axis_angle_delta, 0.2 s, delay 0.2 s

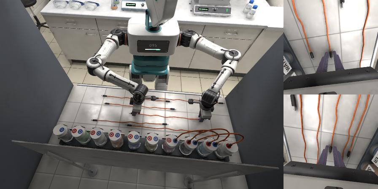R 488 -117 24, -2 -17 -98, 100 -8 0, 21. L 526 320 25, 1 17 -99, -100 9 0, 21. Base. Camera 930 -69 907, -55 0 -83, -1 100 1

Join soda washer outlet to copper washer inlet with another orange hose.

right position: 0.0 -0.4 -1.0; rotation: -0.15 -0.87 -0.47 0.1
left position: 0.0 0.4 -1.2; rotation: -0.10 -0.93 -0.35 0.1
base: 0.0 0.0 0.0
